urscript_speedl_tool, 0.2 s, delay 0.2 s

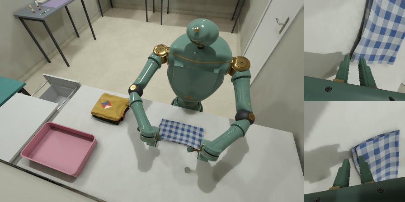R 5 920 437, 24 91 33, 27 -39 88, 20. L 255 919 358, 0 92 40, 28 -39 88, 20. Base. Camera 964, -3 78 63, 100 3 0

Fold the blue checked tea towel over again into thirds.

speedl(in_tool([-0.010, 0.024, -0.070, 0.38, 0.06, -0.03]), a=5) # right
rq_move(200) # right
speedl(in_tool([0.011, 0.025, -0.064, 0.42, -0.04, 0.07]), a=5) # left
rq_move(200) # left
set_base([0.000, 0.000, 0.00])
